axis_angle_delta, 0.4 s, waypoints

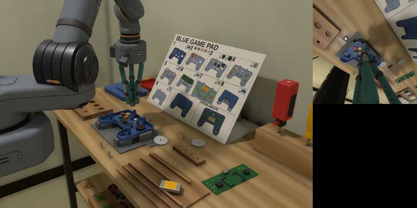R 489 157 93, 1 1 -100, 100 -2 1, 19. Base. Camera 13 -639 486, 54 74 -41, 81 -59 0

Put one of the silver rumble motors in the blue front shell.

position: -7.0 -7.5 -0.1; rotation: -0.03 0.05 1.00 15.8; gripper: 1.4
